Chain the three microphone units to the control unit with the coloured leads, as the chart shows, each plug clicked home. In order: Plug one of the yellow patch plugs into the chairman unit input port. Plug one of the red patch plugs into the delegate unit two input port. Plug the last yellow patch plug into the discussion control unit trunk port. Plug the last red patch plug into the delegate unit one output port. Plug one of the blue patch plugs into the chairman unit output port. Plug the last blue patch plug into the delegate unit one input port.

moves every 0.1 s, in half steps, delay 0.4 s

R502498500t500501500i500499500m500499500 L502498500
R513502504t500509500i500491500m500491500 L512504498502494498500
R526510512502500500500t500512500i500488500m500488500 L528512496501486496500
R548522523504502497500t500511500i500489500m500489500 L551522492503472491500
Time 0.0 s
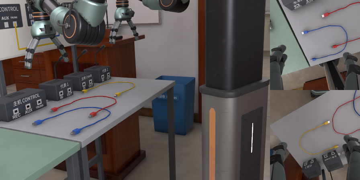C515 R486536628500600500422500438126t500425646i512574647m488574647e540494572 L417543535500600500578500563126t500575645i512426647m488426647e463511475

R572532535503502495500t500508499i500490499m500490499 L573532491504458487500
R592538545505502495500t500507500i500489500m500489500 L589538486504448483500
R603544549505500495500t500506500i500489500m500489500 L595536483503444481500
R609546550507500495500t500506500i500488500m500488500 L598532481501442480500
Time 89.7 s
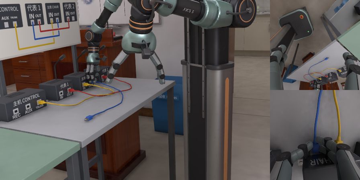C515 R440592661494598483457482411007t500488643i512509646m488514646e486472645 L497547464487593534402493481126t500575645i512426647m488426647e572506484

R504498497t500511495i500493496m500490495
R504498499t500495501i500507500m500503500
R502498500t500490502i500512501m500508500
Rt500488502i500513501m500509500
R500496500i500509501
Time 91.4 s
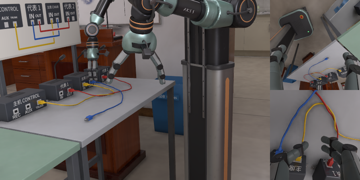C515 R445582628500599487499487401028t500477645i512522647m488522646e486458653 L497548463487593534402493481126t500575645i512426647m488426647e572506484

R491496372505454503500
R491496374505454503500
R491498378505454505500
R491500374503454506500
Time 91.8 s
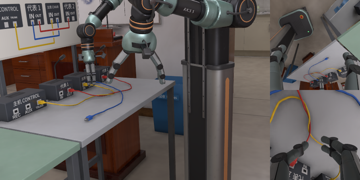C515 R443581605501600491529491405028t500477645i512522647m488522646e491470647 L497547463487593534402493481126t500575645i512426647m488426647e572506484

R491498374503454506500
R489498376503454506500
R491500388503458504500
R493502402503464504500
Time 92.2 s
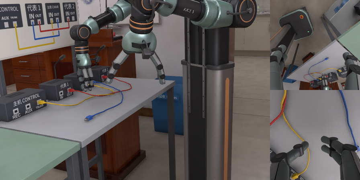C515 R441581576500600495562496422028t500477645i512522647m488522646e501495622 L497547463487593534402493481126t500575645i512426647m488426647e572506484

R495500428501474504500
R497500452500484502500
R499500480500494502500
hold
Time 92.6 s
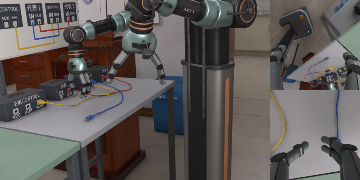C515 R438581552499600496583499444028t500477645i512522647m488522646e505505596 L497548463487593534402493481126t500575645i512426647m488426647e572506484

hold
B500501500
B496509500
B489521500
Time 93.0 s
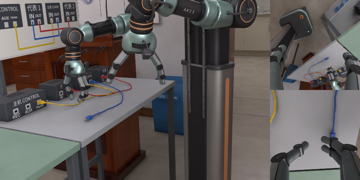C515 R438582545498600497587500450028t500477645i512522647m488522646e505506589 L497548463487593534402493481126t500575645i512426647m488426647e572506484

B483532499
R513492494 B483533499
B487526500
hold
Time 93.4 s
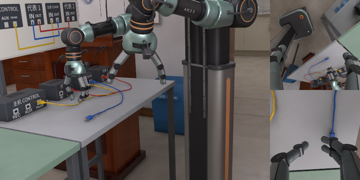C515 R440582544498600496587500450028t500477645i512522647m488522646e509506587 L499548462488593534402494481126t500575645i512426647m488426647e575506482

hold
hold
hold
hold
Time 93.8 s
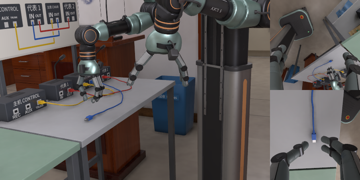C515 R453581536497600497587501450028t500477645i512522647m488522646e518506581 L513548454486593535402493481126t500575645i512426647m488426647e585506476

hold
hold
hold
hold
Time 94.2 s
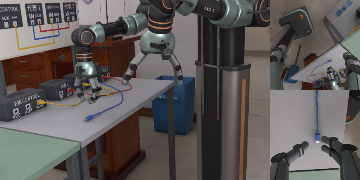C515 R449582539498600496587500450028t500477645i512522647m488522646e518506581 L509547456488593534402494481126t500575645i512426647m488426647e584506476

hold
R498514502
R502528500
R504544499500502500500
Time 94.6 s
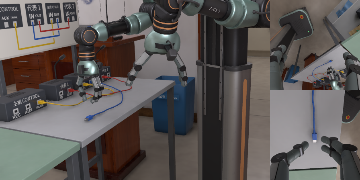C515 R451581537497600497587501450028t500477645i512522647m488522646e518506581 L511548455487593535402493481126t500575645i512426647m488426647e585506476

R502554500
R500554502
R500546502
R500530500
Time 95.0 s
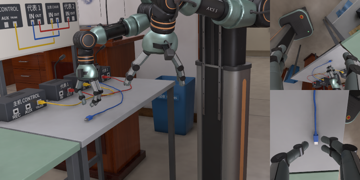C515 R451587538498600497586500449028t500477645i512522647m488522646e517507580 L510548455487593534402493481126t500575645i512426647m488426647e585506476

R502520502
R502508502
hold
hold
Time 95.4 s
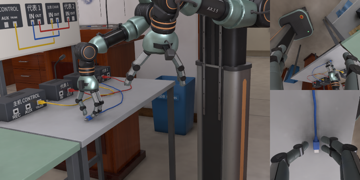C515 R450597538498600496586500449028t500477645i512522647m488522646e514507578 L510548455487593534402493481126t500575645i512426647m488426647e585506476

Ri500502500
Rt500504500i500497500m500497500
R502502502m500496500
R502502502t500504500i500497501
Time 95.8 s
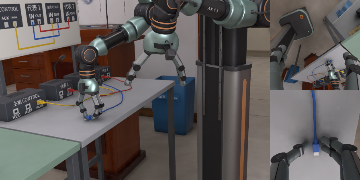C515 R451598538498600496586500449027t500477645i512521646m488522646e514507577 L511548455487593535402493481126t500575645i512426647m488426647e585506476

Rt500504500i500497501m500496500
Rt500504500i500497500m500496500
R500504502t500504500i500496500m500496500
Rt500504500m500496500
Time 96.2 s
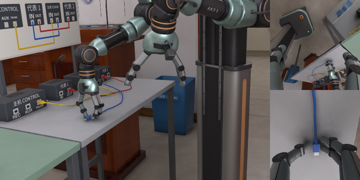C515 R451598538498600496586500449022t500480645i512519646m488519646e514507577 L511548455487593534402493481126t500575645i512426647m488426647e585506476

Rt500504500m500496500
Rt500499500i500497501m500501500
Ri500497501m500501500
Ri500496501
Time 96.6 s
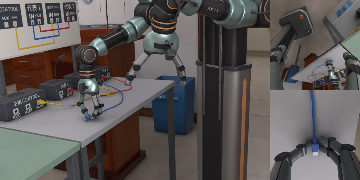C515 R451598538498600496586500449015t500484645i512517646m488516646e514507577 L511548455487593535402493481126t500575645i512426647m488426647e585506476

hold
Ri500496500
Ri500496500
R499502504i500496500
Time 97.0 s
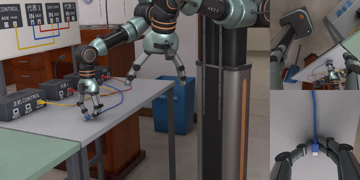C515 R451598537498600496586500449014t500483645i512513646m488516647e514507577 L511548455487593535402493481126t500575645i512426647m488426647e585506476

R498488502500500500500i500496501
R497470505500504500500i500501500m500499500
R490446514498518498500t500512496i500493497m500491497
R484428531497532496500t500521490i500486492m500483493
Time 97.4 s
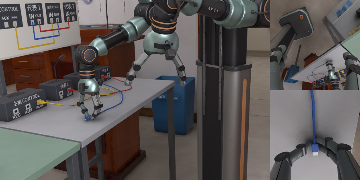C515 R451598537498600496586500449012t500483645i512510646m488516647e514507577 L511548455487593535402493481126t500575645i512426647m488426647e585506476

R475430562497552494500t500518492i500487494m500485494
R465442590497568494500t500520490i500485493m500482493
R460462611497574492500t500522488i500484492m500480491
R459480616495570493500t500525486i500482491m500478490
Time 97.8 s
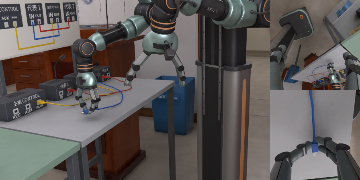C515 R448588540499600496579498439007t500486644i512508646m488514646e514507583 L510548455487593535402493481126t500575645i512426647m488426647e585506476

R460494619495568495500t500527484i500480489m500476488
R461502617493566497500
R460506619493566497500
R459512614494562499500
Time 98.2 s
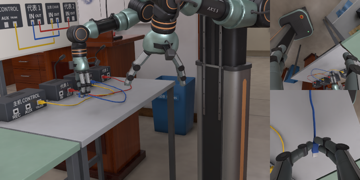C515 R440580562501600493540494408005t500487644i512506645m488514646e505499606 L510547455487593535402493481126t500575645i512426647m488426647e585506476

R452524612494564499500
R450534599494560499500
R449538577496548501500
R455540551498532502500
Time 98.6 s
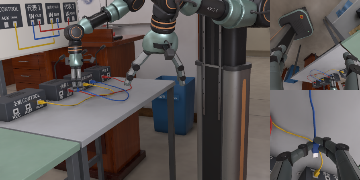C515 R431581587499599489493489401005t500488643i512506645m488514646e495487623 L510547455487593534402493481126t500575645i512426647m488426647e585506476

R468532527500516502500
R480518513
R490506503
hold
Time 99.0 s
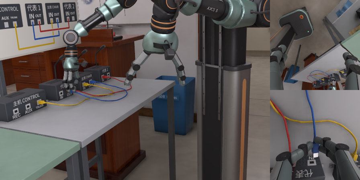C515 R420590603495599486459485410005t500488643i512506645m488514646e488486621 L510547456487593534402493481126t500575645i512426647m488426647e585506476

R502498500500500500500
hold
hold
hold
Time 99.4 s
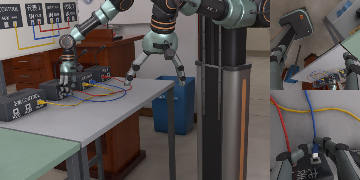C515 R417593605494599487457486411005t500488643i512506645m488514646e485488617 L510548455487593534402493481126t500575645i512426647m488426647e585506476

hold
R504498497
R506496497
hold
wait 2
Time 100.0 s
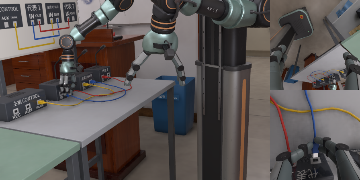C515 R417593605495599487457486411005t500488643i512506645m488514646e485488617 L510548455487593534402493481126t500575645i512426647m488426647e585506476

R509500491508502499500
R516504483516504498500
R519510479520506499500
R519516479518506499500
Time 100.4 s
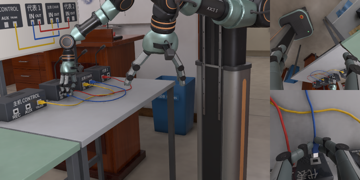C515 R418592605495599487457486411005t500488643i512506645m488514646e486488617 L510547455487593534402493481126t500575645i512426647m488426647e585506476

R512516484514504498500
R507514493t500526485
Rt500518491i500488494m500483493
Rt500502498i500504499m500497498
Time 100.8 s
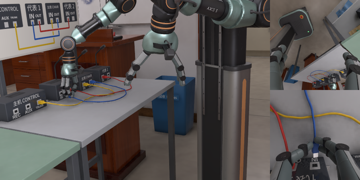C515 R420594602495600497454496411005t500488643i512506645m488514646e488491615 L510548455487593534402493481126t500575645i512426647m488426647e585506476

Rt500490502i500515502m500507500
Rt500488502i500517502m500509500
Rt500488502i500517502m500509500
Rt500494501i500507501m500505501
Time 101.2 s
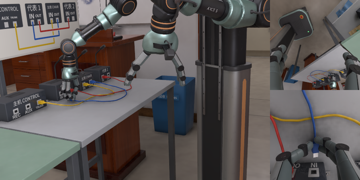C515 R421597601497600502453500412005t500488643i512506645m488514646e488493611 L510548455487593534402493481126t500575645i512426647m488426647e585506476

Rt500499500m500501500
Ri500499500
hold
Ri500499500
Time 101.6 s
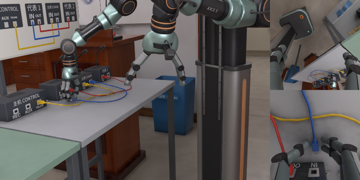C515 R421597601497600502453500412031t500475645i512524647m488523646e488493611 L510548455487593534402493481126t500575645i512426647m488426647e585506476

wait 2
R502502500500492502500
R500506502500486502500
R500506502
R500502500500496500500t500504500i500496500m500496500
R502502500t500505500i500495500m500495500
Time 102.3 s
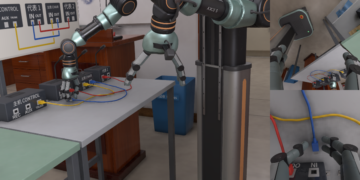C515 R421597601496600502455500411030t500476645i512523647m488523646e488494611 L510548455487593534402493481126t500575645i512426647m488426647e585506476

R502504500
Rt500505500i500495500m500495500
Rt500504500m500495500
Rt500505500i500496500m500495500
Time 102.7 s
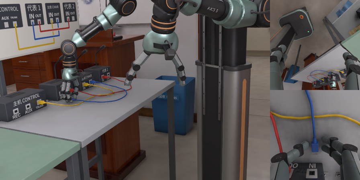C515 R421598601496600501459499409024t500479645i512521646m488520646e487494610 L510548455487593534402493481126t500575645i512426647m488426647e585506476

Rt500505500i500496500m500495500
Ri500496500m500495500
Rt500499500i500496500m500500499
Ri500496501
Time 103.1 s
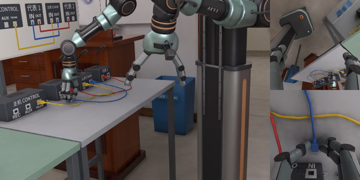C515 R421598601496600501459500409016t500483645i512517646m488516647e487494610 L511548455487593534402493481126t500575645i512426647m488426647e585506476

Ri500496501
Ri500496500
Ri500495500m500501500
Ri500495500
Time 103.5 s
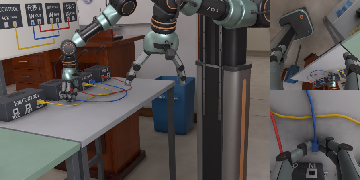C515 R421598601496600502459500409013t500484645i512512646m488515647e487494610 L511548455487593534402493481126t500575645i512426647m488426647e585506476

R505502505i500498500
R505494505500500500500t500512496i500493497m500492498
R503484508498500500500t500524488i500484491m500483493
R494472513488502502500t500527485i500480489m500480491
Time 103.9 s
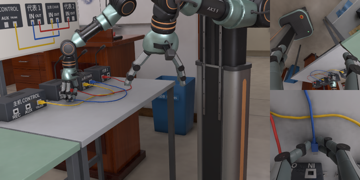C515 R421598600496600501459499409012t500482646i512509647m488515646e487494610 L510548455487593534402493481126t500575645i512426647m488426647e585506476

R489468518482504503500t500522489i500483491m500484493
R489476520480502503500t500522489i500482491m500483493
R492486513484502502500t500522489i500481491m500482493
R495492509490502502500t500523488m500482492
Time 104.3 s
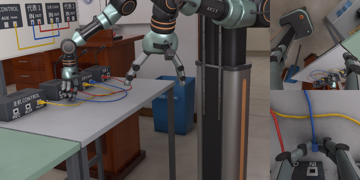C515 R421596601496600500459498409008t500486645i512508646m488514646e488493612 L510548455487593534402493481126t500575645i512426647m488426647e585506476

Ri500480490m500481492
R502498500t500524488
Rt500525487m500480491
Rt500525486i500479489
